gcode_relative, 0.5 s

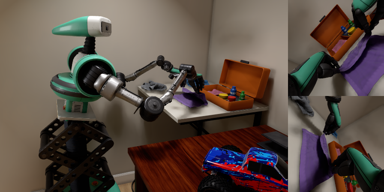R 680 -112 91, 42 -1 -91, 56 79 26, 0, tips 15 38 126, 21 52 126, 4 48 124, -13 47 122, -27 49 109. L 684 75 74, 26 0 -97, -92 30 -24, 0, tips 15 -45 125, 21 -59 126, 4 -47 125, -13 -47 121, -28 -49 109. Base. Camera -102 -1298 498, 33 89 -31, 94 -35 1

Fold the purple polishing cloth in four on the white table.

T1 G91 G1 X-31.0 Y-0.2 Z-28.8 A-1.2 B1.5 C2.5 S0.0
T2 G91 G1 X-24.7 Y-0.1 Z-20.5 A-0.7 B0.9 C1.3 S0.0
